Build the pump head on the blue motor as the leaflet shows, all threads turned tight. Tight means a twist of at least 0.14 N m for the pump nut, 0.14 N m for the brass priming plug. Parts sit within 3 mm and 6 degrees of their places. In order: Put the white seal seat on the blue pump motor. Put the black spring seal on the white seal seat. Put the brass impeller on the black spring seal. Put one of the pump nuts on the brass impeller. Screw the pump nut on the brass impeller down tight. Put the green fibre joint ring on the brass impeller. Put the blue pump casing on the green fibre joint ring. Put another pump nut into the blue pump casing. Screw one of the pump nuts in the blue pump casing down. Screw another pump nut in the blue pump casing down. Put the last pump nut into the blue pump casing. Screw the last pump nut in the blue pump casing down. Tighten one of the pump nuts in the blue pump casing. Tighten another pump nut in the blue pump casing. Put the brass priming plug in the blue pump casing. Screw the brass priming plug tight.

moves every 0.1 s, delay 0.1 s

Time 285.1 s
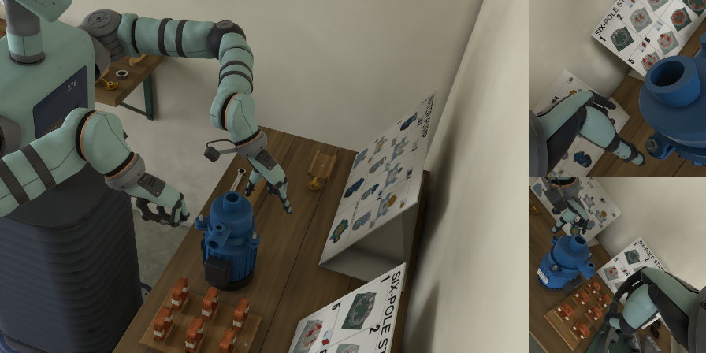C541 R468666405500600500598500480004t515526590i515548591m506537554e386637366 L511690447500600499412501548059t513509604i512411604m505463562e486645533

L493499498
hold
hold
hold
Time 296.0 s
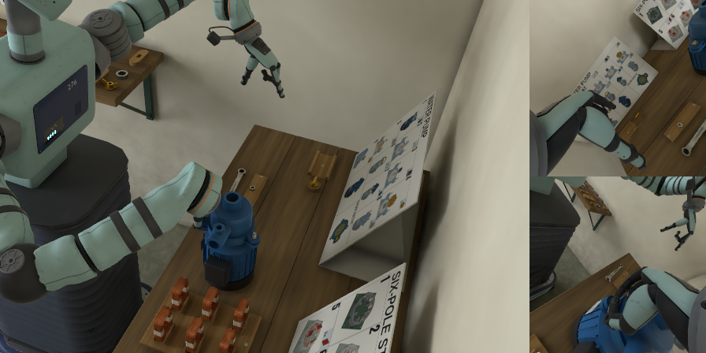C541 R481692434499600502516498599008t515524590i515550591m506537554e418667378 L509665514500600500411500546060t513510603i512411604m505463562e467634596

Rt498489501i498512500m500500505
Rt498484504i498516503m500499506
R500497503t499487508i498519509m500500505
R504494509499500499500t500486511i499520513
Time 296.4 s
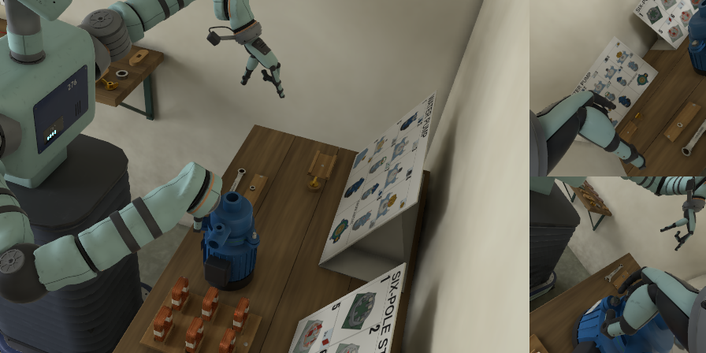C541 R481691434499600502516498599028t513510593i513565593m506536560e418667378 L509665514500600500411500546060t513510603i512411604m505463562e467634596

R506493515498500499500t500484509i500518509
R504496517t502486505m499500501
R501498516t501491501
R497498513t500497500i501503500
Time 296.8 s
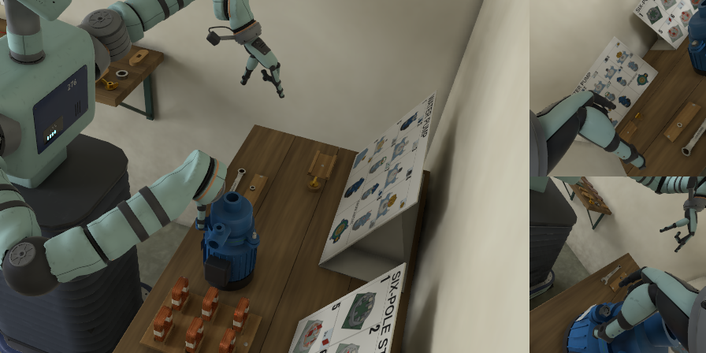C541 R483690440500600500516500599057t514492604i513586604m505536562e423666381 L509665515500600500411500546060t513510603i512411604m505463562e467634596

R494498510t499498499i500502499
R492499507
R493499507i500501500
R496498508t502504502
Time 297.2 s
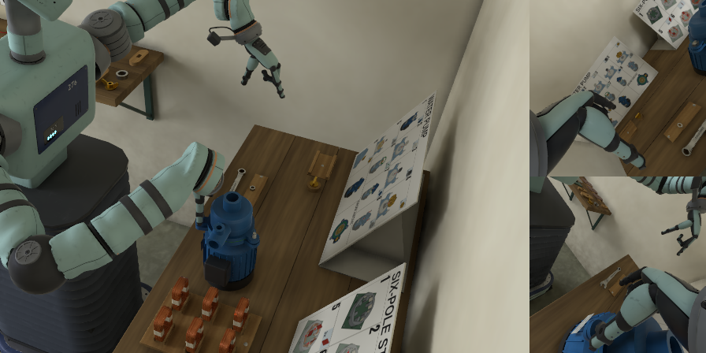C541 R482690444500600500516500599064t511486602i513588604m505536562e423666381 L509665514500600500411500546060t513510603i512411604m505463562e467634596

R499498509t501505502
R503499508t499506502
R506499508t498508502
R506499509t496508502
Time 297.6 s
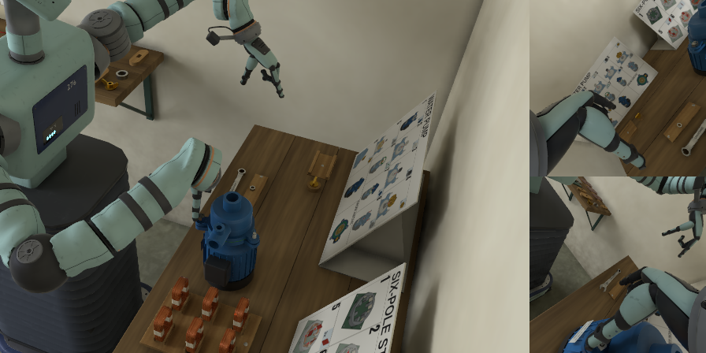C541 R482690447500600500516500599064t518486602i513589604m505536562e425666383 L509665514500600500411500546060t513510603i512411604m505463562e467634596

R500499505t493507502
R484499494t492506502
R480499485t497500500
R501499480t499497499
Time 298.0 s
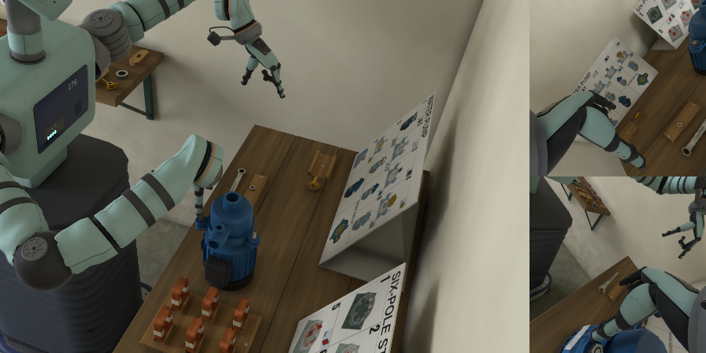C541 R479690447500600500516500599057t512493604i513589604m505536562e421666380 L509666515500600500411500546060t513510603i512411604m505463562e467634596

R517498484t500497499
R511499497t500497499
R500499506
R494498507
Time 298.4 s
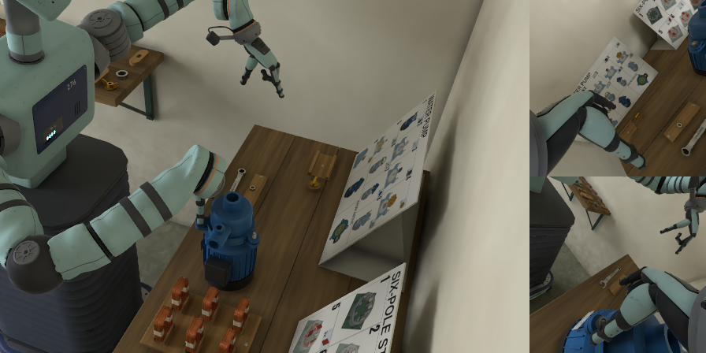C541 R483690443500600500516500599062t512489603i513589604m505536562e423666381 L509665514500600500411500546060t513510603i512411604m505463562e467634596

R492498507t501502501
R494498508
R498498509t503506502
R503499509t502508503
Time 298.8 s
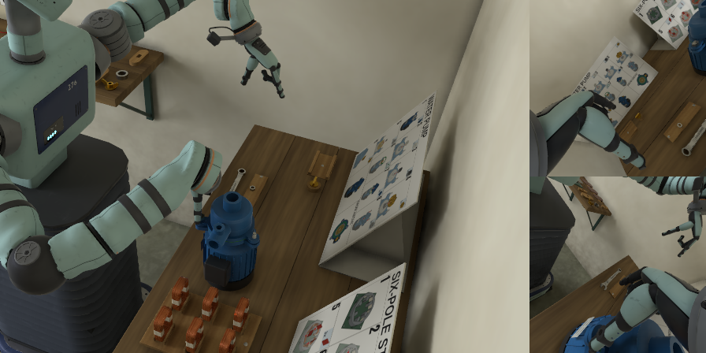C541 R481690445500600500516500599067t513484601i513589604m505536562e423666382 L509665514500600500411500546060t513510603i512411604m505463562e467634596

R506499508t500510503 L500499501
R506499509t497510503
R500499506
R484499495t493507502
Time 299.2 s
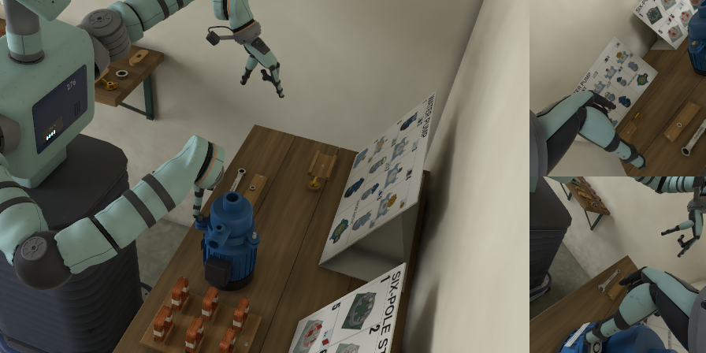C541 R482690449500600500516500599060t518490603i513589604m505536562e425665384 L509665514500600500411500546060t513510603i512411604m505463562e467634596

R481499484t496500500
R501499480t498497499
R516499485t499496499
R511499497
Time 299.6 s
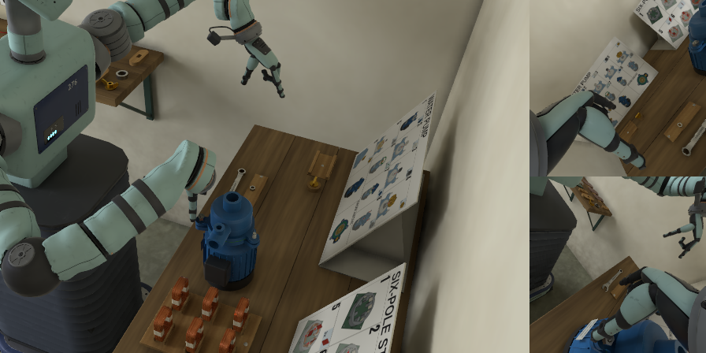C541 R481690442500600500516500599059t513492604i513589604m505536562e422666381 L508665514500600500411500546060t513510603i512411604m505463562e467634596

R500499506t500498500
R494498508
R492498507t501502501
R494498508
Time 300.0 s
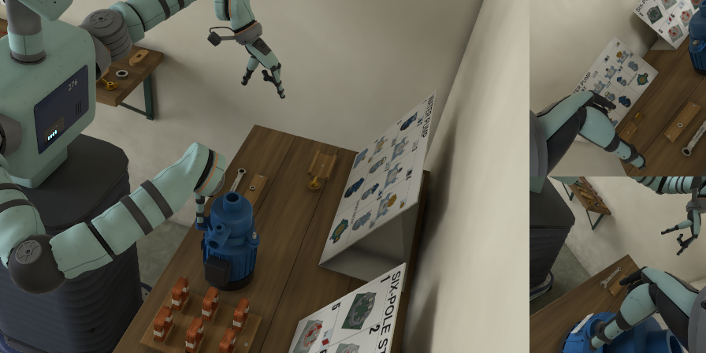C541 R482690444500600500516500599065t511485601i513589604m505536562e423665381 L509665514500600500411500546060t513510603i512411604m505463562e467634596

R498498509t503506503
R503499508t502508503
R506499508t500510503
R506499509
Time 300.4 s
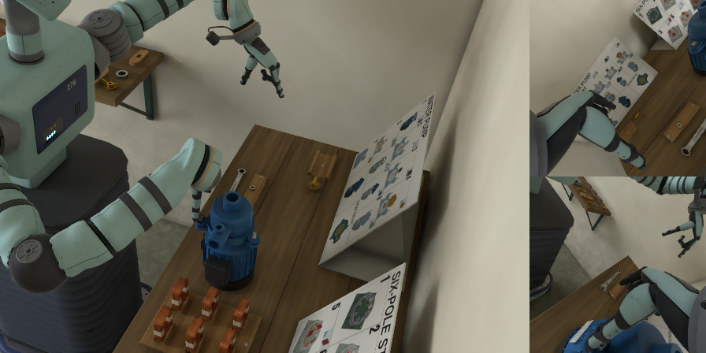C541 R482690447500600500516500599065t518486602i513589604m505536562e424665383 L508665514500600500411500546060t513510603i512411604m505463562e467634596

R502499509t494508502
R493499507t493502501
R488499505t497498500
R491498501t499496499
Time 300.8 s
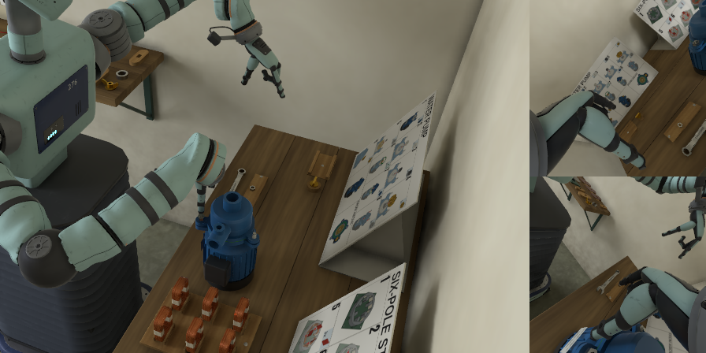C541 R481690450500600500516500599057t513494604i513589604m505536562e425666383 L509666515500600500411500546060t513510603i512411604m505463562e467634596

hold
hold
hold
hold
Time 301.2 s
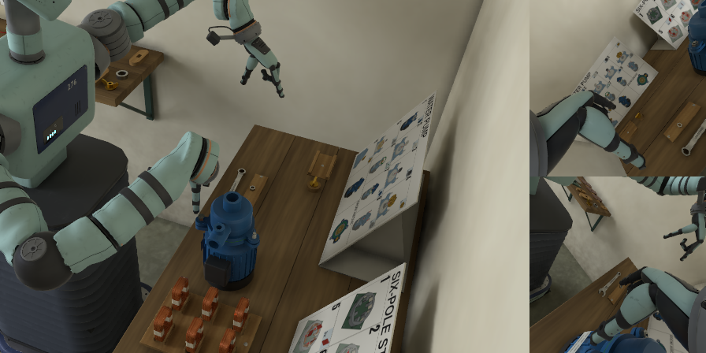C541 R480690450500600500516500599060t512490603i513589604m505536562e425666383 L509665514500600500411500546060t513510603i512411604m505463562e467634596

R491499491
R487498481
R502498478
R519499481
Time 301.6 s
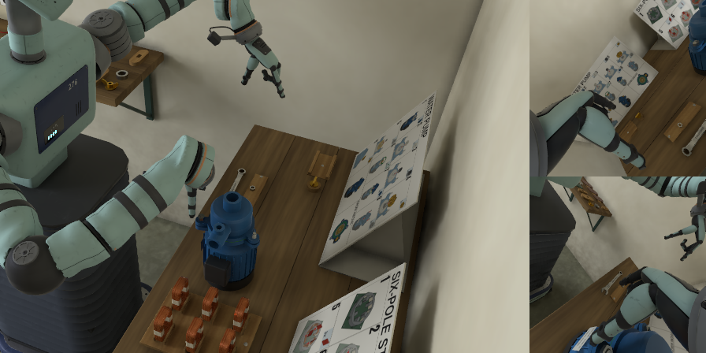C541 R478690445500600500516500599060t512490603i513589604m505536562e421666380 L509665515500600500411500546060t513510603i512411604m505463562e467634596

R515499493
R502499505499500500500
R495498508
R492498507
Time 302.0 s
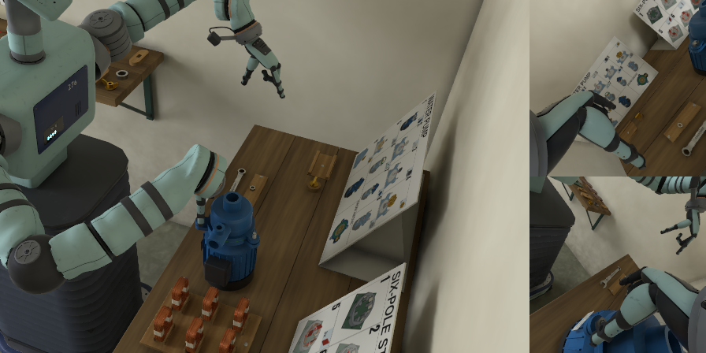C541 R483690443500600500516500599063t512487602i513589604m505536562e423665381 L509666514500600500411500546060t513510603i512411604m505463562e467634596

R494498508t502503501
R498498510t503505502
R502498509t503507503
R505499508
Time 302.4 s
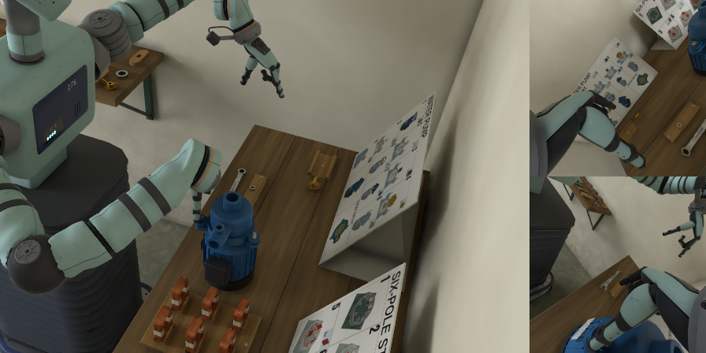C541 R481690446500600500516500599067t515484601i513589604m505536562e424665382 L509665514500600500411500546060t513510603i512411604m505463562e467634596

R506499509t498509503
R503499508t495508503
R489499497t493505501
R477499486t496499500
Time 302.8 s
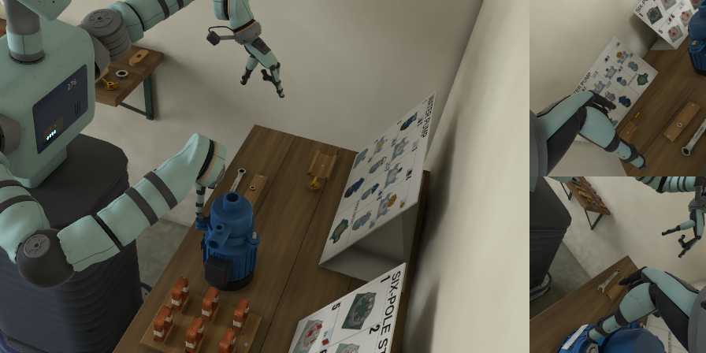C541 R482690449500600500516501599058t515493604i513589604m505536562e424665382 L509665515500600500411500546060t513510603i512411604m505463562e467634596

R493499481t499497499
R515498482t500496499
R514499493
R502499505
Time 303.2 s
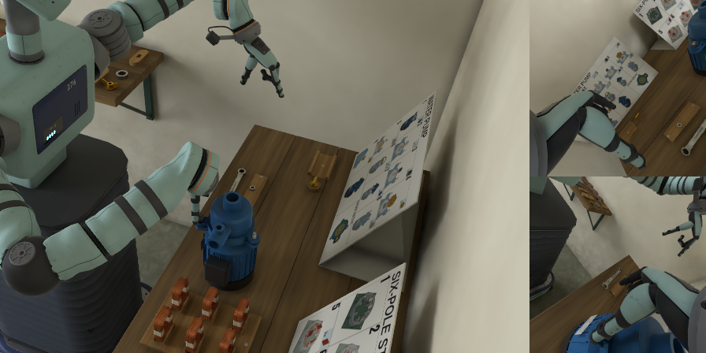C541 R482690442500600500516500599060t513490604i513589604m505536562e423665381 L508665514500600500411500546060t513510603i512411604m505463562e467634596

R495498508
R493498507
R494498508
R497498509t502506502
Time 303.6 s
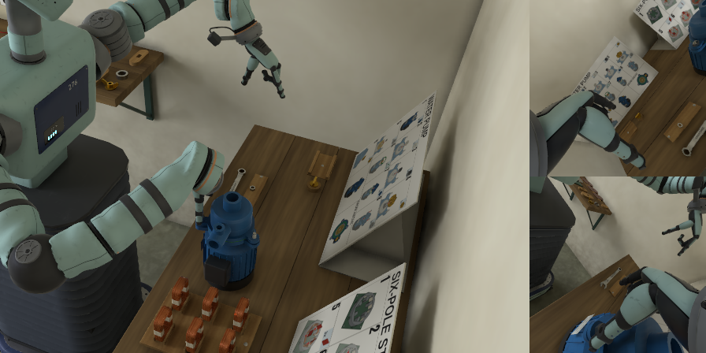C541 R481690444500600500515500599066t512485601i513589604m505536562e423665381 L509665514500600500411500546060t513510603i512411604m505463562e467634596

R502499509t501507503
R505499508t500508503
R506499508t497509503
R503499508t494508502
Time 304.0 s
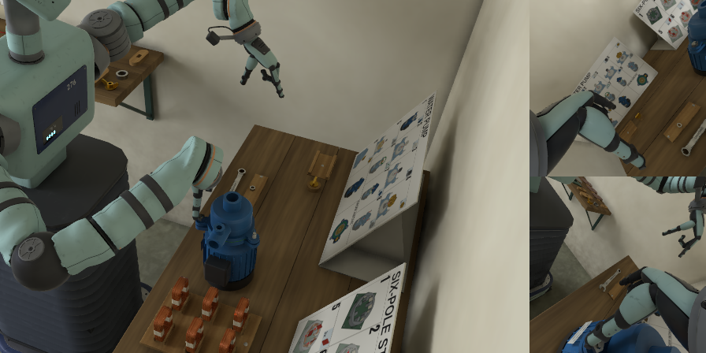C541 R482690448500600500516500599064t520487602i513589604m505536562e425665383 L509665514500600500411500546060t513510603i512411604m505463562e467634596

R489499498t493508502
R478499487t493504501
R494499482t498498499
R515499482t499496499
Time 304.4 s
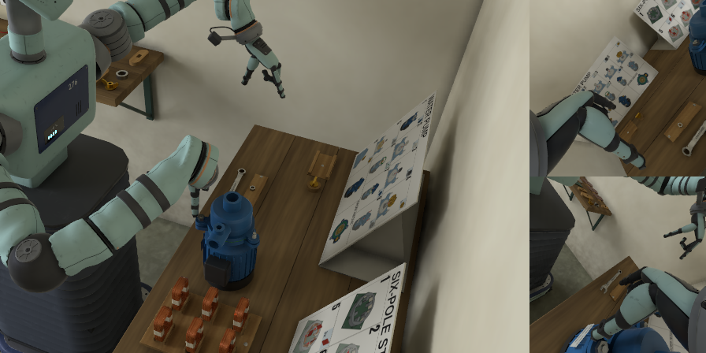C541 R478690445500600499516500599057t512494604i513589604m505536562e421665380 L509665515500600500411500546060t513510603i512411604m505463562e467634596

R514499493
R502499505t499497499
R495498508t500499500
R493498507
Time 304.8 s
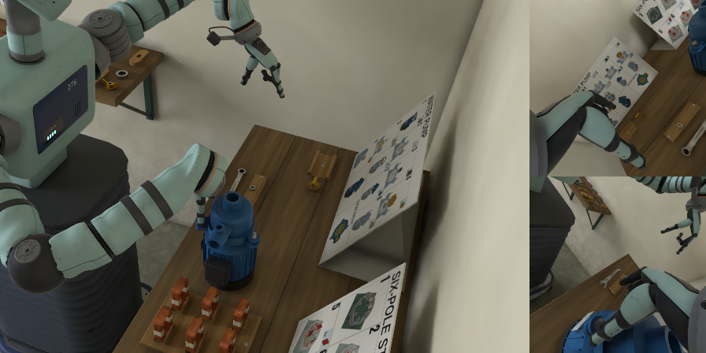C541 R482690443500600500516500599063t511487602i513589604m505536562e423665381 L509665514500600500411500546060t513510603i512411604m505463562e467634596

R494498508
R497498509t503506502
R501499508t503508503
R505499507t502510504
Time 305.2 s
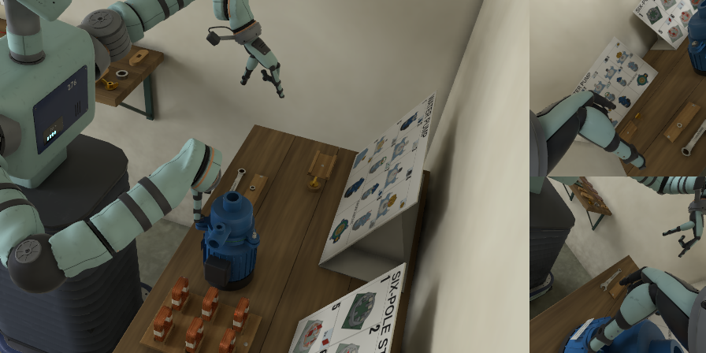C541 R481690446500600500516500599068t514483600i513589604m505536562e424665382 L509665514500600500411500546060t513510603i512411604m505463562e467634596

R506499509t499510504
R504499510t495511504
R496499508t494507502
R488499506t496500500
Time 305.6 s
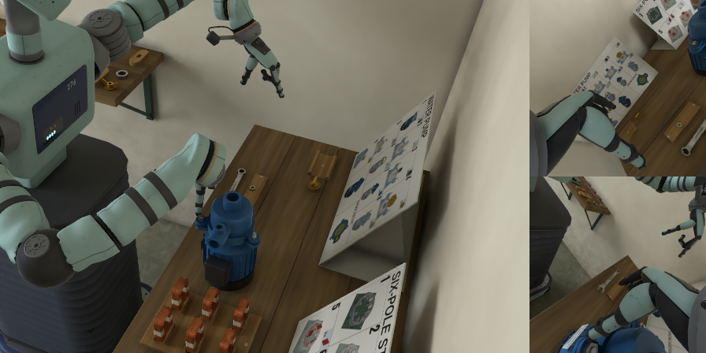C541 R483690450500600499516501599057t515493604i513589604m505536562e426665384 L509665515500600500411500546060t513510603i512411604m505463562e467634596

R489498502t498496499
hold
R498499500
hold
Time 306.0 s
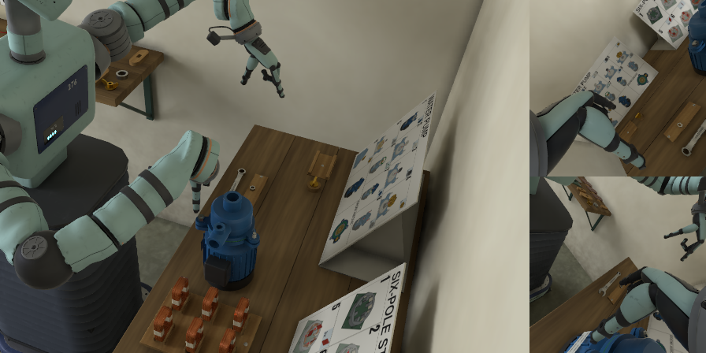C541 R480690451500600500516500599060t513490604i513589604m505536562e425665383 L509665514500600500411500546060t513510603i512411604m505463562e467634596

Rt500499500
hold
R497498498
R490498490
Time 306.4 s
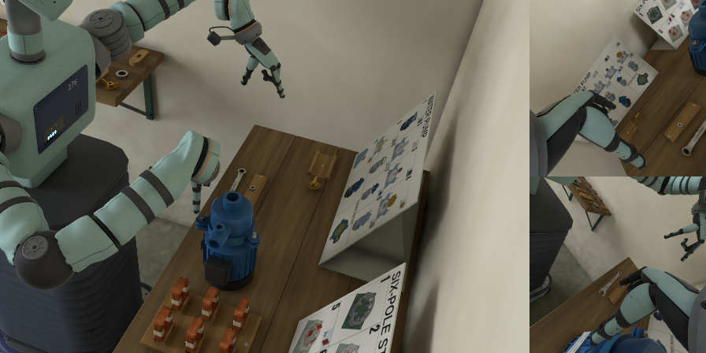C541 R480690451500600500516500599061t513490603i513589604m505536562e424665383 L509665515500600500411500546060t513510603i512411604m505463562e467634596

R487498481
R503499478
R520499481
R516499493
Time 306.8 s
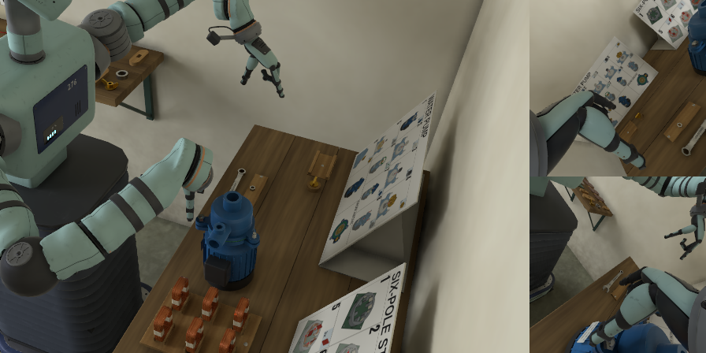C541 R480690443500600500516500599061t513489603i513589604m505536562e422665381 L508665514500600500411500546060t513510603i512411604m505463562e467634596

R502499505
R494498508
R492498507
R494498507t502503501
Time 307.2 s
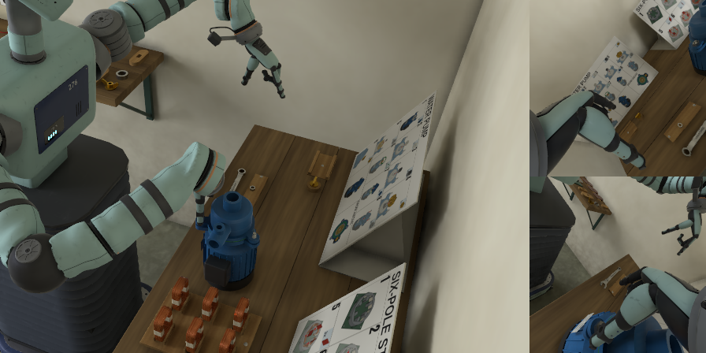C541 R482690444500600500516500599064t511486602i513589604m505536562e422665381 L509665514500600500411500546060t513510603i512411604m505463562e467634596

R498498508t503505502
R502499509t502506502
R505499508
R506499508t498509503
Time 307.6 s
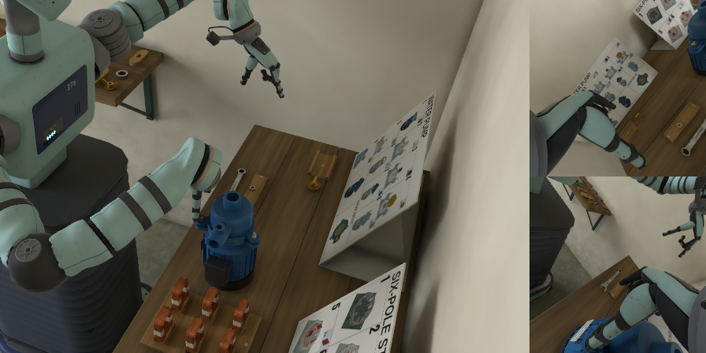C541 R481690447500600500516500599065t517485602i513589604m505536562e424665383 L509665514500600500411500546060t513510603i512411604m505463562e467634596

R503499508
R489499499t493508502
R479499487t492505501
R494498481501500500500t497499499
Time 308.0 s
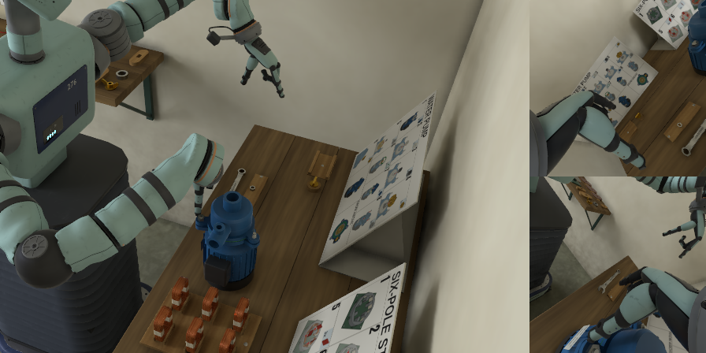C541 R480690447500600499516501599057t514493604i513589604m505536562e421665380 L509666515500600500411500546060t513510603i512411604m505463562e467634596

R515498482t499496499
R514499493
R502499505t500497499
R495498508t500499500
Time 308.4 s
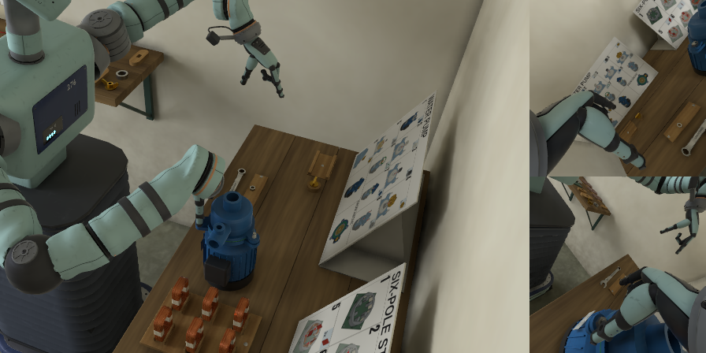C541 R483690442500600500516500599061t512490603i513589604m505536562e423665381 L509665514500600500411500546060t513510603i512411604m505463562e467634596

R492498507
R494498507t502503501
R498499508t502505502
R502499508t501505502
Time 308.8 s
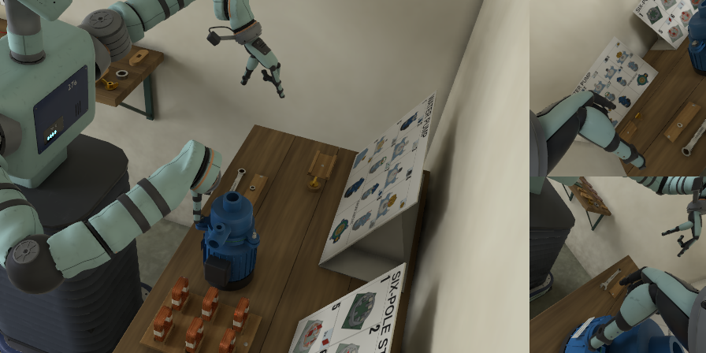C541 R481690445500600500516500599065t513485602i513589604m505536562e423665381 L509665514500600500411500546060t513510603i512411604m505463562e467634596

R505499507t500507502
R506499508t498509503
R503499508t494508502
R489499498
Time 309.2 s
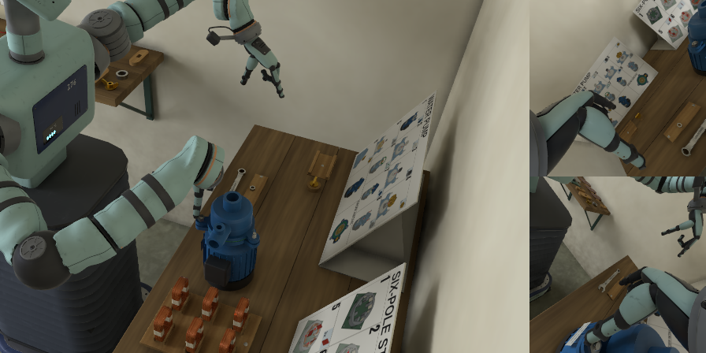C541 R482690449500600500516500599060t518490604i513589604m505536562e425665384 L509665514500600500411500546060t513510603i512411604m505463562e467634596

R477499487t496500500
R493498481t499497499
R515498481t500496499
R515499493
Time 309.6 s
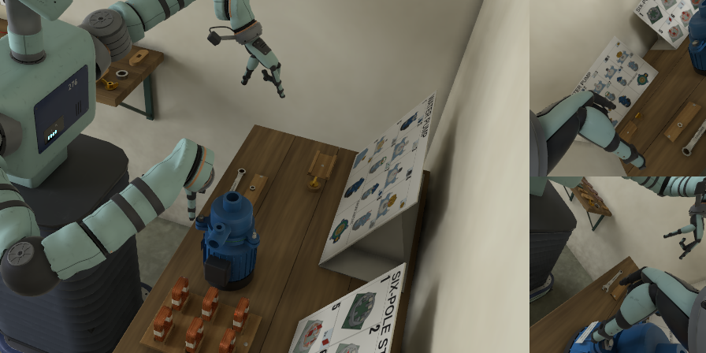C541 R480689443500600500516500599059t512492604i513589604m505536562e422665380 L508665514500600500411500546060t513510603i512411604m505463562e467634596

R503500505
R495499508t501500500
R492498506
R493498507
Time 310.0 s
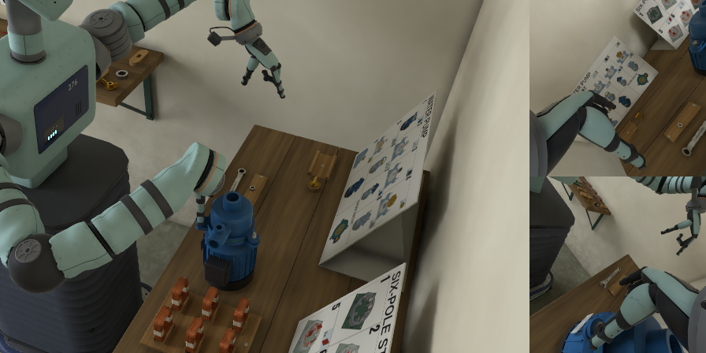C541 R482690444500600500516500599064t510486602i513589604m505536562e422665381 L509665514500600500411500546060t513510603i512411604m505463562e467634596

R497498509t503505502
R502498509t503506502
R505499508t501508503
R506499508
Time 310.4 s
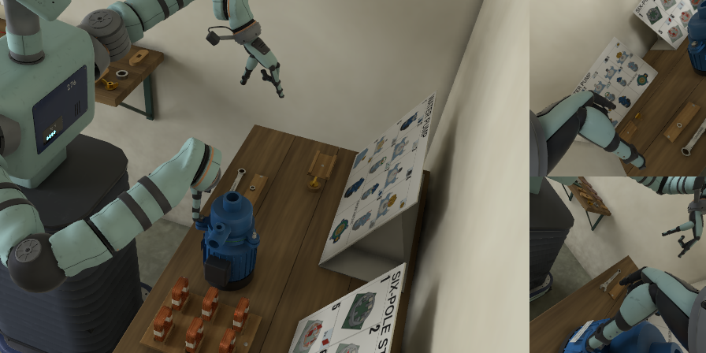C541 R481689447500600500516500599065t517485602i513589604m505536562e424665383 L509665514500600500411500546060t513510603i512411604m505463562e467634596

R504499509t495508502
R496499507t493505501
R488499505t496500500
R489498502t499496499
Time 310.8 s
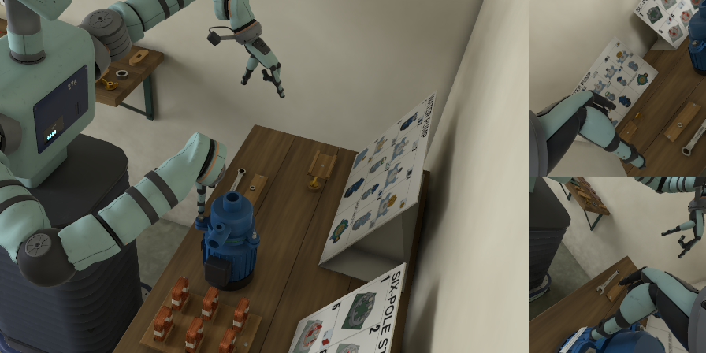C541 R482690450500600500516500599056t513494604i513589604m505536562e425665383 L509666515500600500411500546060t513510603i512411604m505463562e467634596

hold
R498499500
hold
hold
